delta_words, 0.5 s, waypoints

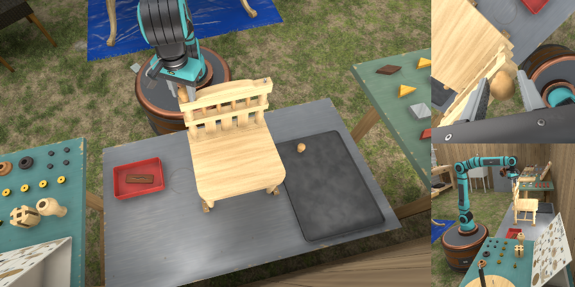R -117 539 436, 1 100 0, -93 1 38, 40. Base. Camera 970, -5 88 46, 100 6 0

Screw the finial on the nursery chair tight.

R right 1 ccw 18 close 40 B500500500
